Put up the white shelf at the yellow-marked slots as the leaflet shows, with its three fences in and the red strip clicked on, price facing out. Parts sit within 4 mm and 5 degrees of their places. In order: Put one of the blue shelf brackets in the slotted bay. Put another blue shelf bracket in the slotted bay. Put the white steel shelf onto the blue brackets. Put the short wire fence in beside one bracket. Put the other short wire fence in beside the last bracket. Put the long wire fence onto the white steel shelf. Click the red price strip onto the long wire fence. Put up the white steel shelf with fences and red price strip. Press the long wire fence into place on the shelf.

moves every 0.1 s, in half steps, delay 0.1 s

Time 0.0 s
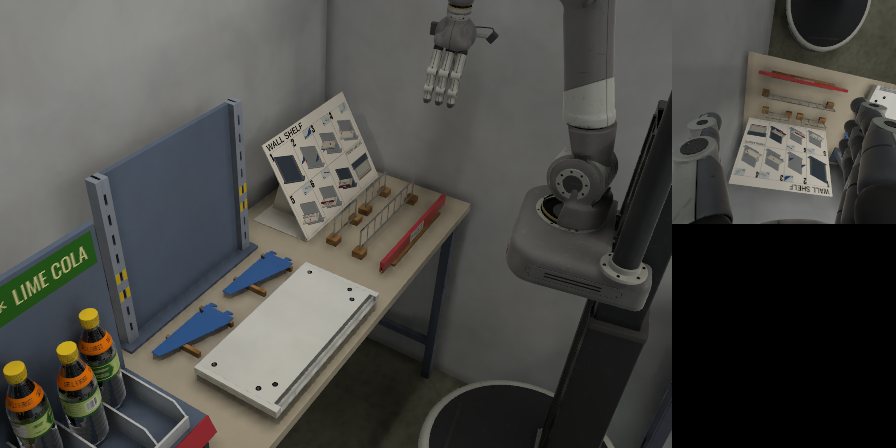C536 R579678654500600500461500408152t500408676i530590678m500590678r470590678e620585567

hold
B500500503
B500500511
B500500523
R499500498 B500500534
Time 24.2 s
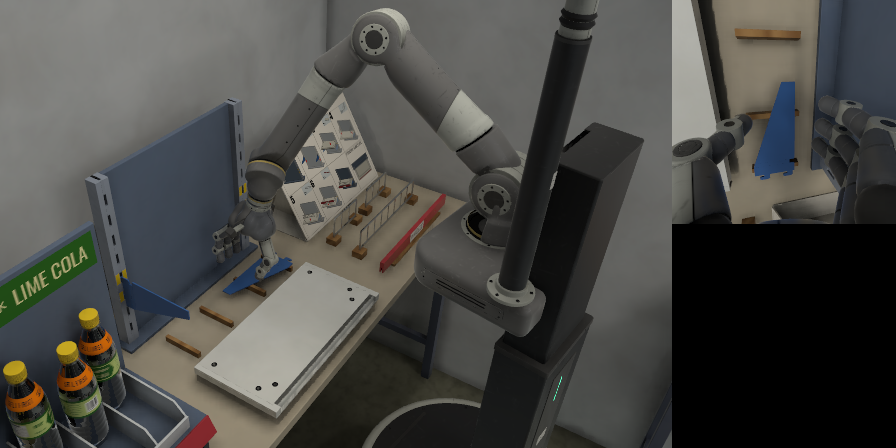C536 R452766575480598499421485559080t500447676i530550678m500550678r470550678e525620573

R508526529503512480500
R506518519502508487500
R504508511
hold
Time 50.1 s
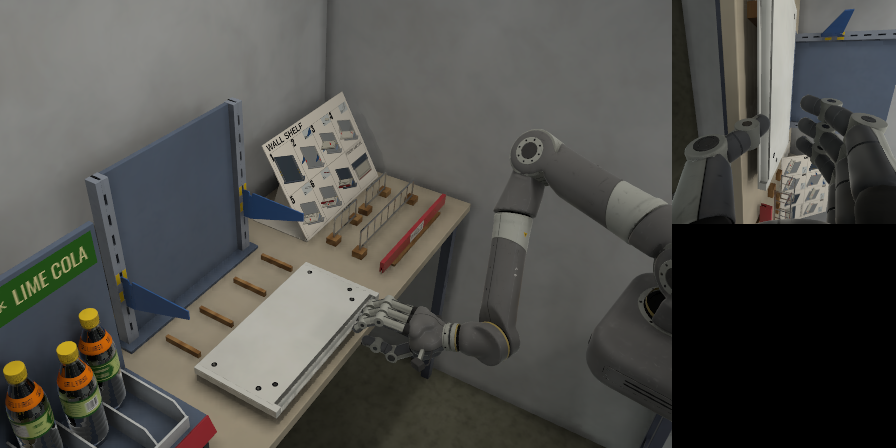C536 R526768516411528535476404515035t500470676i530528678m500528678r470528678e613675555

R462526474492518471500
R458526479494518475500
R465524484496514482500
R474518491498510489500
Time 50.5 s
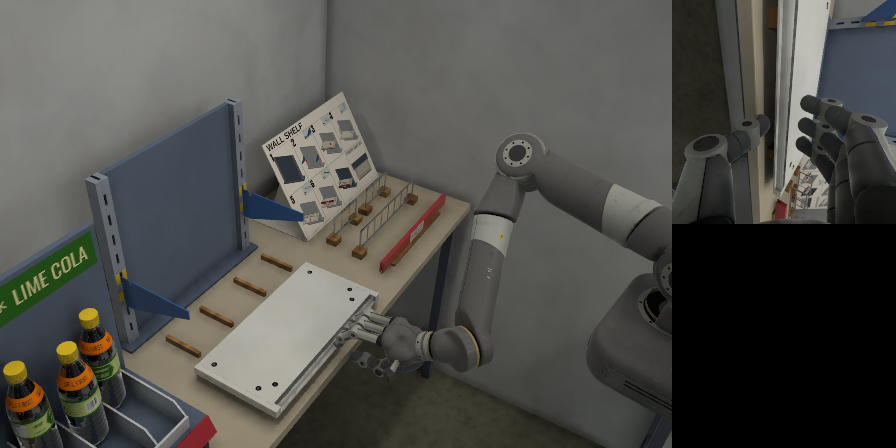C536 R517774511423547544460412525035t500470676i530528678m500528678r470528678e603674548

R485508496
hold
hold
hold
R488506509
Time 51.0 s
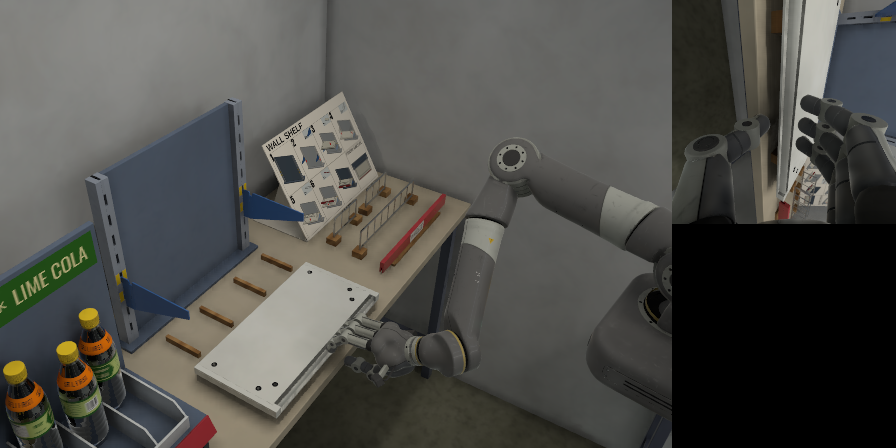C536 R515775510427550546458413527035t500470676i530528678m500528678r470528678e599675544

R476512519
R470512520e497504498
R471508518e498506499
R474504518
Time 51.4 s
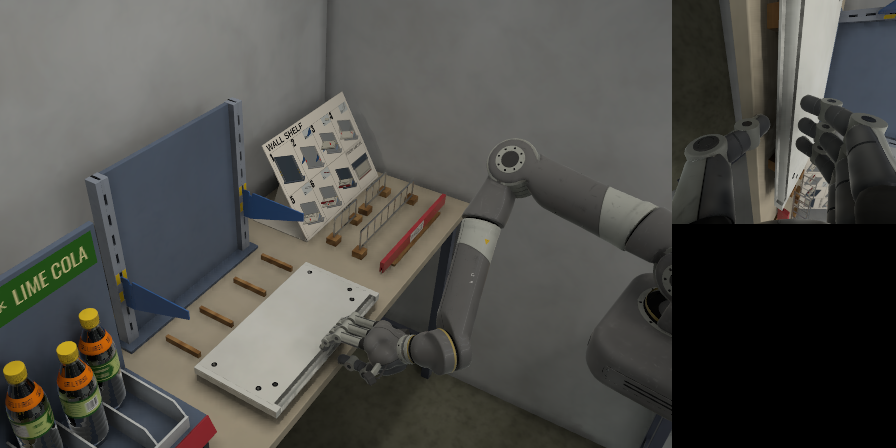C536 R511777513427550546458413527035t500470676i530528678m500528678r470528678e598675544

R475504516
R479502514
R480500513
hold
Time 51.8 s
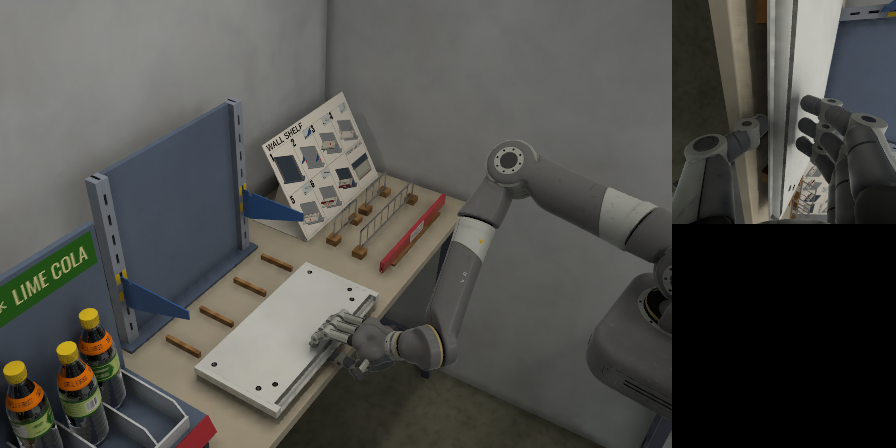C536 R505779517427550546458413527035t500469676i530528678m500528678r470528678e597675543

R496498502
hold
Ri500491500m500491500r500491500
Rt500503499i500498499m500498499r500499499
Rt500507498i500497499m500497499r500498499
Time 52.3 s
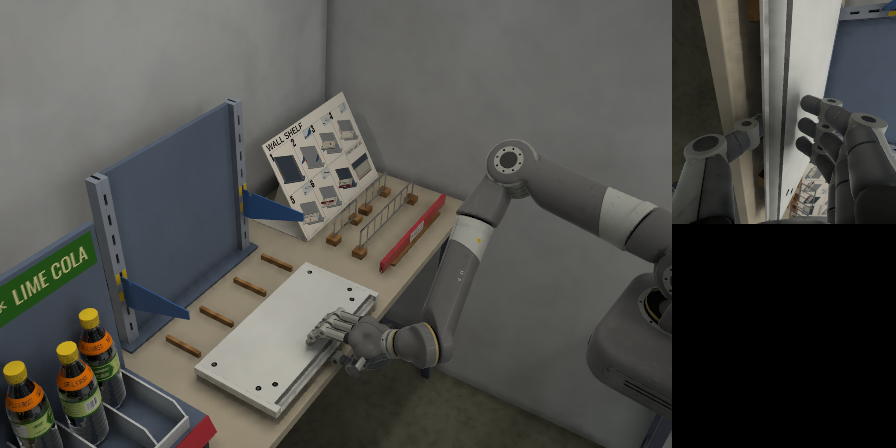C536 R504778518426550546458413527035t500469676i530527678m500527678r470527678e597675543

Rt500512496i500498498m500498498r500499498
Rt500515496i500496499m500496499r500496499
Rt500513496i500496499r500496499
Rt500512496i500496499m500496499r500496499
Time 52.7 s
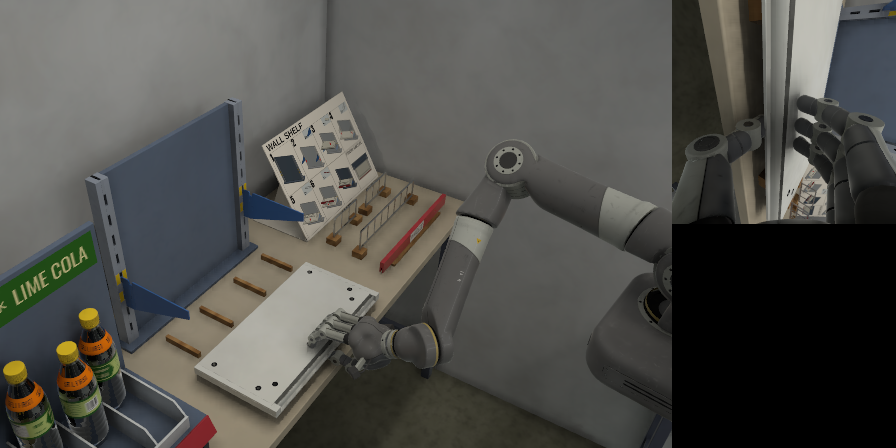C536 R503779518426550546458413527025t500474675i530523677m500523677r470523677e597675543

Rt500511497i500495499m500495499r500496499
hold
hold
R516498492
R532500481502500501500
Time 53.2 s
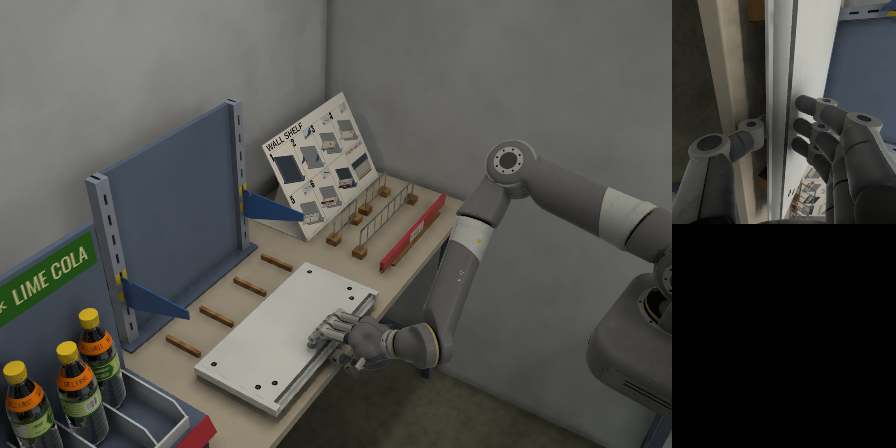C536 R504778518426549546458413526022t500476675i530522677m500522677r470522676e597675543

R543504473505500504500i500495499m500495499r500496500e507526508
R546504469507500510500t500511497
R546504469511500518500m500495499r500496500
R546504469515500524500t500512496i500495499m500495499r500495499
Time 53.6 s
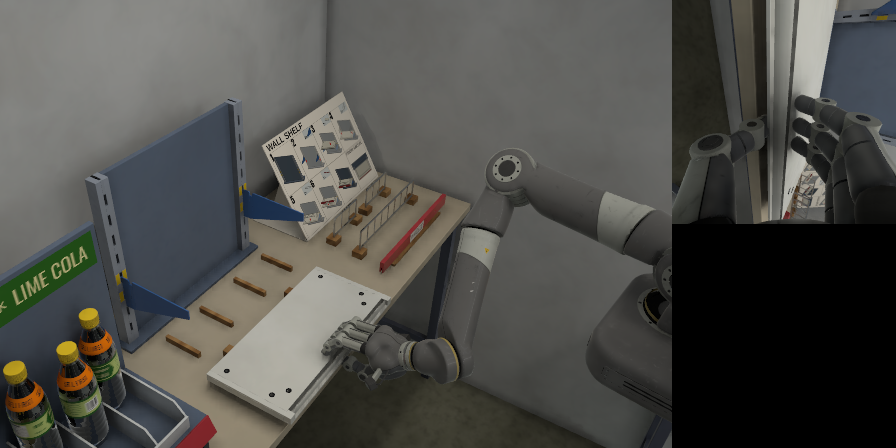C536 R512779512423543548464410523021t500476675i530520677m500520677r470521677e598681544

R544504471516500525500t500512496i500495499m500495499
R539502475516500525500t500513496
R530502480513502520500r500496499
R520500487509502514500t500509497m500497499r500497499
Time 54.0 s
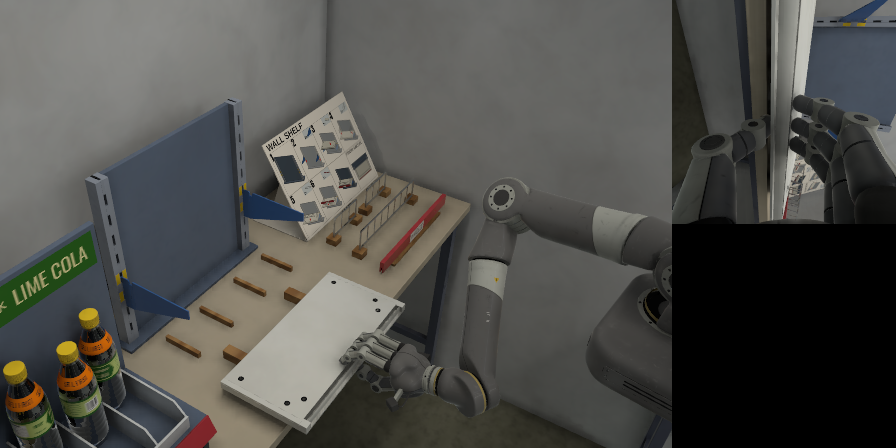C536 R521780507417523552481403512017t500478675i530519677m500519677r470519677e600698543

R509500494t500502499i500499500m500499500r500499500
Rt500498500i500501500m500501500r500501500
R501498498t500497500i500503500m500503500r500503500
hold
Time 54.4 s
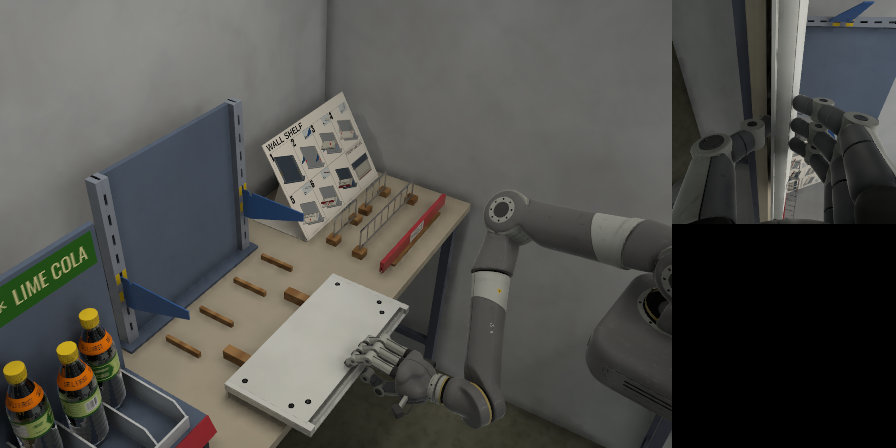C536 R523780506417517553485402509019t500476676i530519677m500519677r470519677e602706543

Rm500502500
hold
R495500504504500505500
R488502509509500512500
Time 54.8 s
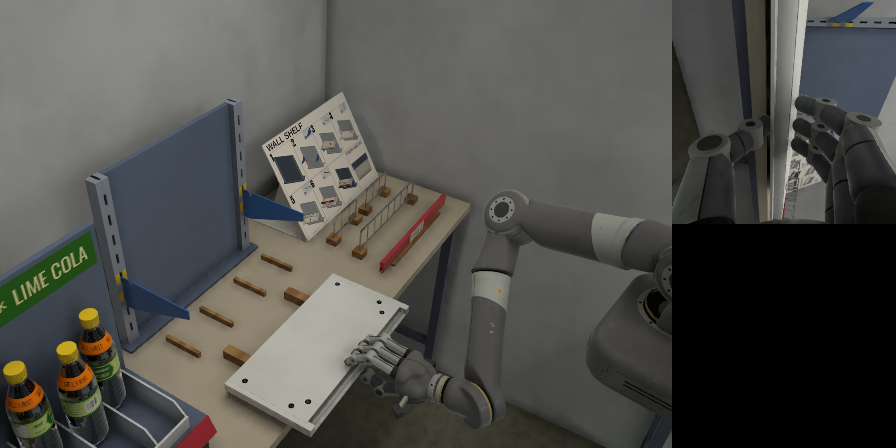C536 R523780506417517553486401509023t500474676i530521677m500521677r470521677e602706543

R480504513513500520500t500501499
R476504515516500525500
R475504516515498526500t500501499
R476504515516498525500
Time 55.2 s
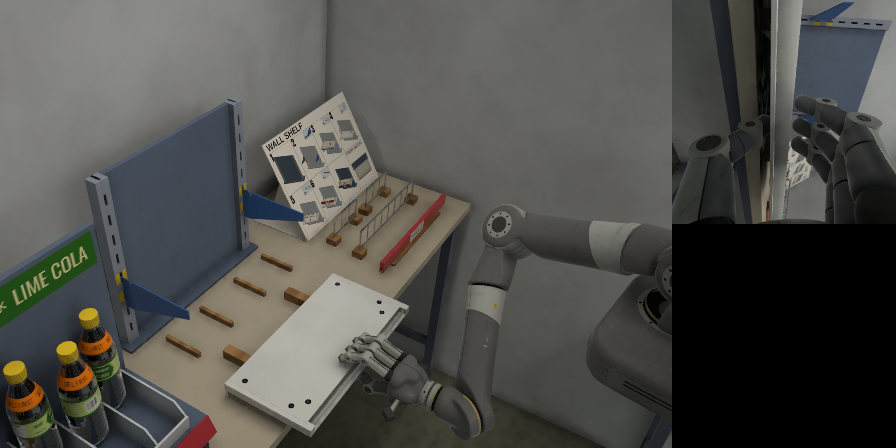C536 R518780509416498554501400499023t500475675i530521677m500521677r470522677e602713540

R483504512513500520500t500501500
R488502509508500513500
hold
hold
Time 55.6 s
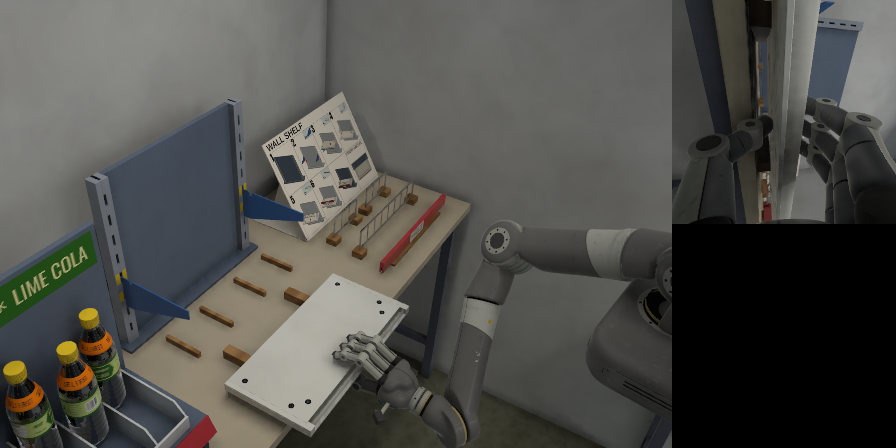C536 R515780511417483553515401491023t500475675i530521677m500521677r470522677e602720536

hold
Rt500499501i500498501m500498501r500498501
Ri500497501m500497501
Rt500499501r500497501
Rt500499500i500496500m500496500r500496500
Ri500495500m500495500r500495500
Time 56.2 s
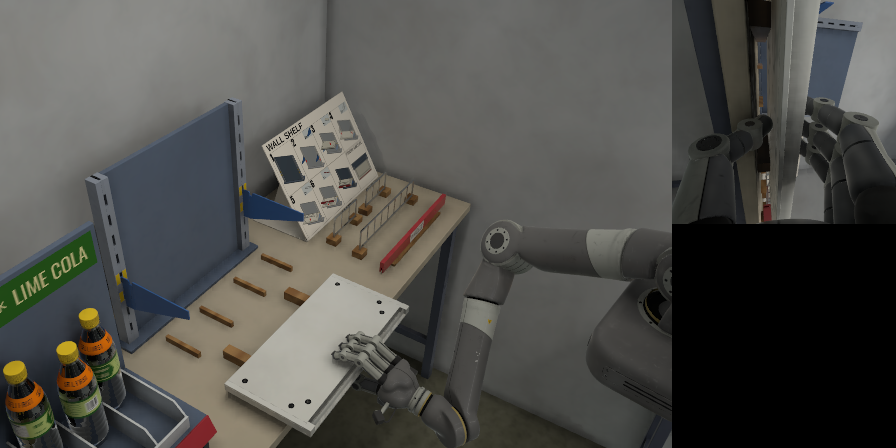C536 R515780511417483553514401491022t500473676i530519678m500519678r470520678e601720536

Ri500495500m500495500r500495500
Ri500495500m500495500r500495500
Ri500495500m500499500r500495500
Rt500501500i500499500r500499500
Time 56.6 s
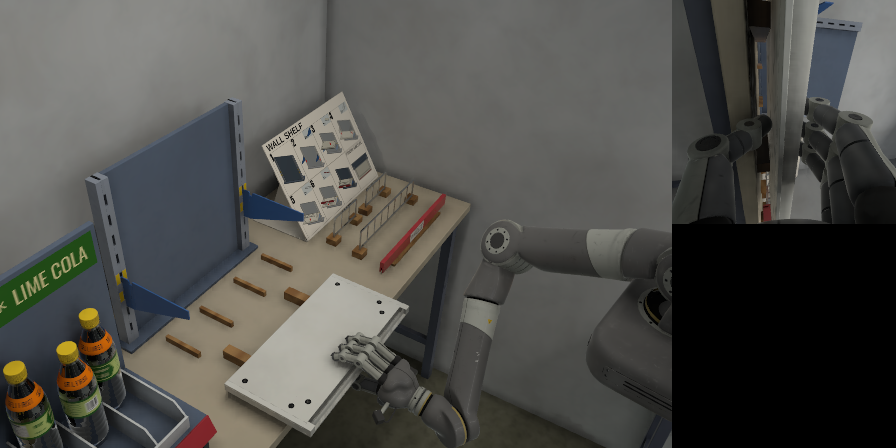C536 R515780511417483553515401491019t500472676i530514679m500515678r470514679e601720536

Rt500513496i500494497m500494497r500494497
Rt500525490i500488494m500487494r500488494
Rt500532485i500483492m500482492r500483492
R500502500
Ri500483493r500483493
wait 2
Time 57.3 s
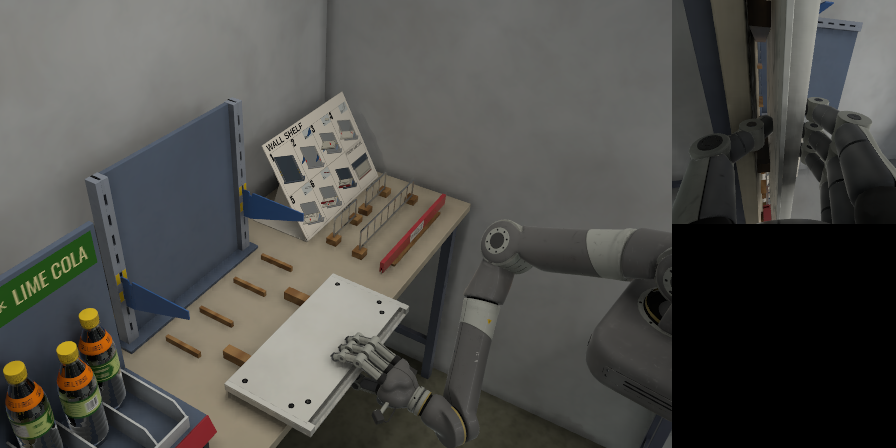C536 R514780511417483553514401491014t500476675i530513678m500513677r470513678e601720536

R501488498502500504500
R501476498504500505500
R500464500505500506500
R499458502506500509500
R499460502506500509500
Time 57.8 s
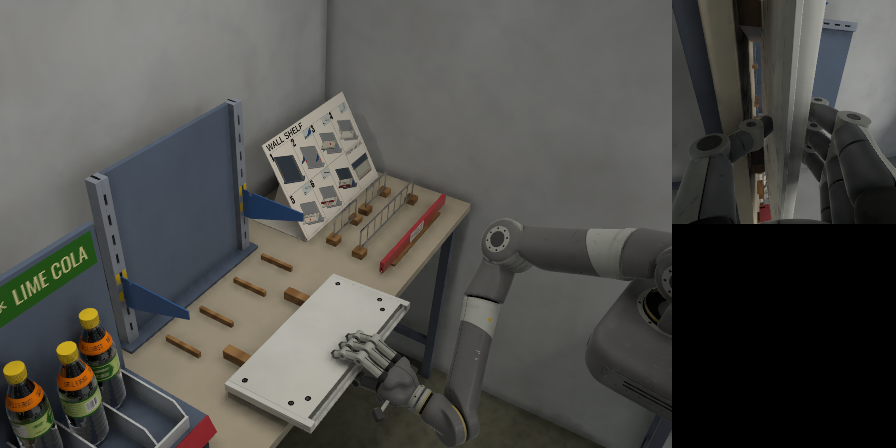C536 R515777511417481552516402489014t500476674i530513678m500514678r470513678e602719537

R496454502506500509500t500528488i500481491m500481492r500481491
R494442505e496472509
R490430507505500506500
R487422508
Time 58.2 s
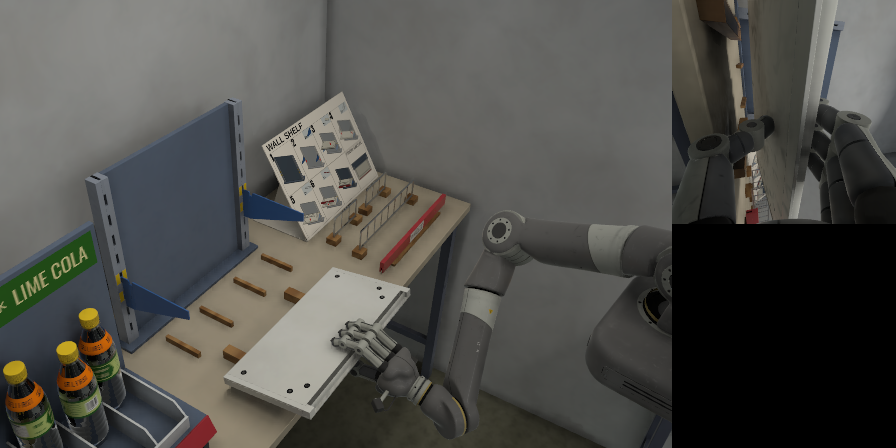C536 R514767511418477552520403488014t500477673i530514679m500515679r470515679e602715539

R486416509504500505500
R484412511504500508500
R483412512
R480414513
